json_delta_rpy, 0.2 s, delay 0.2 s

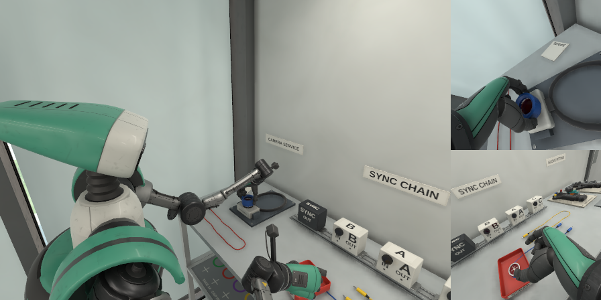R 486 -155 134, 55 53 -64, 70 -71 1, 42, tips 15 8 124, 15 85 126, 7 44 74, -10 40 66, -22 39 59. L 575 312 83, 0 0 -100, 27 -96 0, 54, tips 15 -10 124, 24 -79 126, 6 -80 125, -10 -40 66, -22 -39 60. Base. Camera 66 -549 714, 40 85 -36, 90 -44 -4

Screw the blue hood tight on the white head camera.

{"right": {"grip": 0.43}, "left": {"position": {"x": -0.5, "y": -0.2, "z": 0.5}, "rotation": {"roll": 0.0, "pitch": -0.4, "yaw": -25.4}, "grip": 0.36, "thumb": {"thumb_x": -0.7, "thumb_y": -0.2, "thumb_z": -0.4}, "index": {"index_x": -0.2, "index_y": 1.5, "index_z": -0.3}, "middle": {"middle_x": -0.1, "middle_y": 1.3, "middle_z": -0.4}, "ring": {"ring_x": 0.0, "ring_y": 0.0, "ring_z": -2.7}, "little": {"little_x": -0.1, "little_y": 0.5, "little_z": -2.0}}}
